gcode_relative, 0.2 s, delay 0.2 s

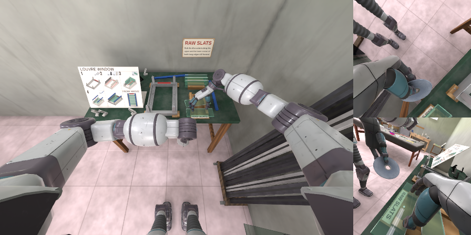R 688 -172 51, -21 0 -98, -11 99 3, 85, tips 21 6 154, 34 111 155, 10 112 154. L 479 -58 74, 78 -25 -58, 55 -17 82, 0, tips 18 -46 153, 34 -65 154, 8 -65 153. Base. Head 0 54. Camera 119 0 725, 58 0 -81, 0 -100 0

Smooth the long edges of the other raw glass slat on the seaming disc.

T1 G91 G1 X-1.7 Y-1.2 Z-9.5 A0.4 B0.0 C0.1 S85.5
